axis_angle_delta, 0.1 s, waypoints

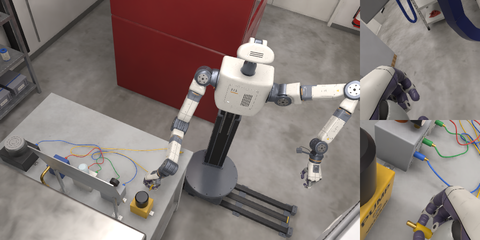R 596 -361 46, 28 12 -95, -17 -97 -17, 1, tips 18 35 106, 19 56 108, 7 45 63, -10 43 56, -22 42 51. L 416 434 232, 3 -9 -100, -96 -27 0, 14, tips 18 -27 107, 17 -68 108, 7 -44 75, -10 -40 66, -22 -39 60. Base. Camera 1370 -162 1681, -62 -8 -78, -24 97 9

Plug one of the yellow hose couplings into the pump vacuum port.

right position: 1.8 -0.3 -0.6; rotation: -0.15 -0.98 -0.15 0.9; gripper: 0.0; thumb: 0.3 2.2 -1.5; index: 0.7 -2.5 -2.2; middle: 0.0 -0.1 0.0; ring: 0.0 0.0 0.0; little: 0.1 -0.1 0.0
left position: 0.0 0.0 -0.1; rotation: 0.01 0.41 0.91 0.2; gripper: 1.4; thumb: 0.0 0.0 0.0; index: 0.0 -0.1 0.0; middle: 0.0 0.0 0.0; ring: 0.0 0.0 -0.1; little: 0.0 0.0 0.0
base: 0.0 0.0 0.1
